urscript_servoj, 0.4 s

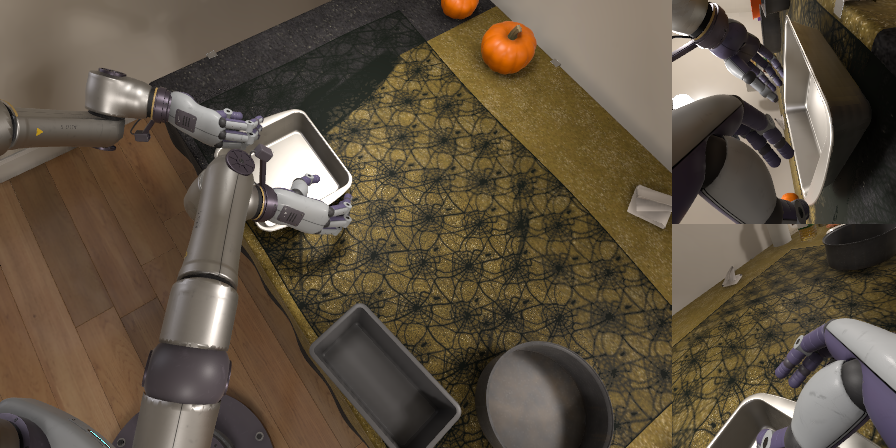R joints -33 83 33 106 -70 -15, 716 72 76, 77 14 -62, 6 -99 -14, 56, tips 16 15 136, 26 88 138, 6 87 137, -15 91 133. L joints 25 54 81 -105 -53 -21, 715 298 82, 82 -19 -53, 13 98 -14, 45, tips 16 -21 137, 25 -82 138, 5 -83 138, -15 -83 134. Camera 398 -170 861, 32 22 -92, 64 -77 4
servoj([-0.5707, 1.4402, 0.5821, 1.8472, -1.2186, -0.2689]) # right
rq_move(121) # right
set_thumb([0.016, 0.015, 0.136]) # right
set_index([0.026, 0.088, 0.138]) # right
set_middle([0.006, 0.087, 0.137]) # right
set_ring([-0.015, 0.091, 0.133]) # right
servoj([0.4427, 0.9406, 1.4136, -1.8377, -0.9264, -0.3643]) # left
rq_move(147) # left
set_thumb([0.016, -0.021, 0.137]) # left
set_index([0.025, -0.082, 0.138]) # left
set_middle([0.005, -0.083, 0.138]) # left
set_ring([-0.015, -0.083, 0.134]) # left

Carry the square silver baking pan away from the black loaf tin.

servoj([-0.6531, 1.2220, 0.9771, 1.7545, -1.2522, -0.0270]) # right
rq_move(111) # right
set_thumb([0.016, 0.013, 0.136]) # right
set_index([0.026, 0.090, 0.138]) # right
set_middle([0.005, 0.090, 0.137]) # right
set_ring([-0.015, 0.090, 0.133]) # right
servoj([0.5107, 0.7820, 1.5611, -1.8328, -1.0105, -0.4342]) # left
rq_move(111) # left
set_thumb([0.016, -0.013, 0.137]) # left
set_index([0.026, -0.090, 0.138]) # left
set_middle([0.005, -0.089, 0.138]) # left
set_ring([-0.016, -0.090, 0.134]) # left
